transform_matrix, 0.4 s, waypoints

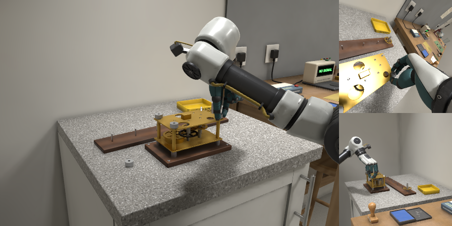R 437 -406 974, 0 0 -100, 6 -100 0, 14, tips 15 31 124, 24 62 125, 7 59 125, -10 40 66, -22 39 59. Base. Camera 198 306 1227, 45 -83 -32, -88 -48 0
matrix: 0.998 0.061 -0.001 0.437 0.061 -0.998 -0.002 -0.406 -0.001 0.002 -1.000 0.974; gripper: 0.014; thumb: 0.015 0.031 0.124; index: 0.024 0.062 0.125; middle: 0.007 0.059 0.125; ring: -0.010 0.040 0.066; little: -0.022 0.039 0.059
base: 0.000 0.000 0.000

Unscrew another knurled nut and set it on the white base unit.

matrix: 0.708 0.706 -0.001 0.436 0.706 -0.708 -0.005 -0.408 -0.004 0.003 -1.000 0.974; gripper: 0.000; thumb: 0.016 0.047 0.119; index: 0.023 0.052 0.122; middle: 0.005 0.052 0.121; ring: -0.010 0.040 0.061; little: -0.020 0.039 0.054
